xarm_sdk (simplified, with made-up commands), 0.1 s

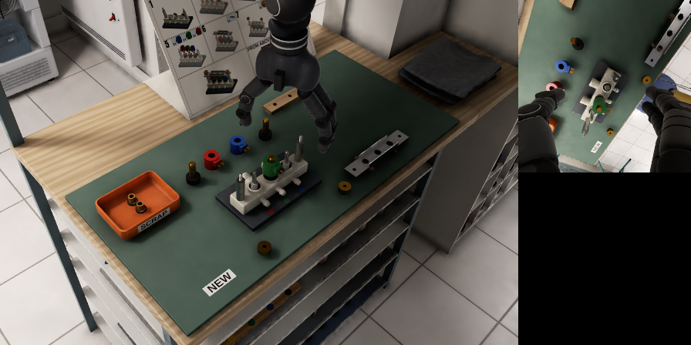R 731 -62 145, -2 -5 -100, -94 -34 3, 137, tips 0 -80 177, 15 79 179, -15 79 179. Base. Camera 297 534 785, 44 -54 -72, -75 -66 4
arm.set_servo_cartesian([731.2, -61.7, 145.5, 178.1, -2.1, -70.0])
arm.set_gripper_position(764)
arm.move_thumb(0.0, -80.3, 177.0)
arm.move_index(15.2, 79.2, 178.6)
arm.move_middle(-15.2, 79.2, 178.6)
base.move(0.0, 0.0, 0.0)

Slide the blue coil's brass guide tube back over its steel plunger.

arm.set_servo_cartesian([761.5, -81.6, 148.1, 177.7, -1.4, -77.0])
arm.set_gripper_position(684)
arm.move_thumb(0.0, -75.2, 176.4)
arm.move_index(15.2, 69.2, 177.6)
arm.move_middle(-15.2, 68.2, 177.6)
